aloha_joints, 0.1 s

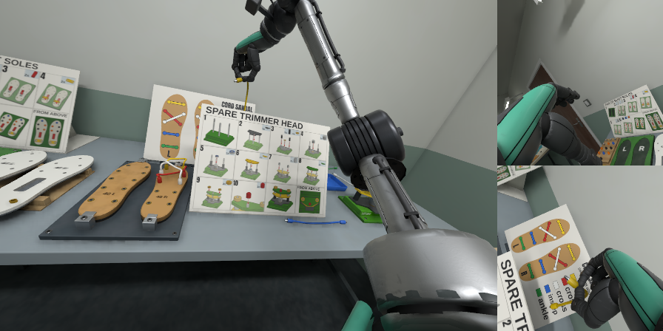R joints 133 44 -63 55 68 -90 -7, 663 -400 340, 20 -18 -96, 97 16 17, 0, tips 18 38 106, 19 52 108, 7 45 63, -10 43 56, -22 41 51. L joints 148 66 -64 118 67 -84 49, 475 235 453, 76 1 -66, -66 0 -76, 96, tips 15 12 123, 21 -106 124, 4 -106 125, -13 -107 122, -28 -104 102. Torso joints 119. Base. Head -40 12. Camera 211 -61 330, 65 -63 -42, -62 -76 19
[2.587, 1.147, -1.116, 2.054, 1.167, -1.469, 0.855, 1.00, 0.015, 0.012, 0.123, 0.021, -0.106, 0.124, 0.004, -0.106, 0.125, -0.013, -0.107, 0.122, -0.028, -0.104, 0.102, 2.324, 0.772, -1.103, 0.954, 1.189, -1.565, -0.120, 0.00, 0.018, 0.038, 0.106, 0.019, 0.052, 0.108, 0.007, 0.045, 0.063, -0.010, 0.043, 0.056, -0.022, 0.041, 0.051, 0.119, 0.000, 0.000, 0.000, -0.703, 0.204]

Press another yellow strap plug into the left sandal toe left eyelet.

[2.588, 1.147, -1.116, 2.054, 1.167, -1.469, 0.855, 1.00, 0.015, 0.012, 0.123, 0.021, -0.106, 0.124, 0.004, -0.106, 0.125, -0.013, -0.107, 0.122, -0.028, -0.104, 0.102, 2.324, 0.772, -1.103, 0.954, 1.189, -1.566, -0.120, 0.00, 0.020, 0.057, 0.094, 0.023, 0.034, 0.095, 0.007, 0.044, 0.063, -0.010, 0.043, 0.056, -0.021, 0.041, 0.051, 0.119, 0.000, 0.000, 0.000, -0.701, 0.203]
